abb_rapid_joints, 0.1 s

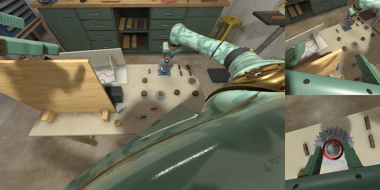R joints 34 64 -33 86 77 -88 -105, 489 -537 152, 30 -22 -93, -59 -81 0, 42. L joints 94 40 -58 124 -114 80 -10, 401 21 506, 35 -71 -61, -93 -33 -15, 110. Torso joints 438. Base. Camera 93 -40 621, 43 -30 -85, -57 -82 0
T_ROB_R: MoveAbsJ [33.7,64.2,-33.0,86.3,77.2,-87.8,-105.3], vmax, fine, tool0;
T_ROB_R: g_MoveTo 42.4;
T_ROB_L: MoveAbsJ [94.0,40.0,-58.3,123.8,-113.8,79.8,-9.8], vmax, fine, tool0;
T_ROB_L: g_MoveTo 110.0;
Set_torso [438.2];
Set_base [0.0,0.0,0.0];

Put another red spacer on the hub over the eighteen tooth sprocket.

T_ROB_R: MoveAbsJ [33.6,64.2,-33.0,86.4,77.2,-87.6,-105.2], vmax, fine, tool0;
T_ROB_R: g_MoveTo 32.6;
Set_base [0.0,-0.1,0.0];
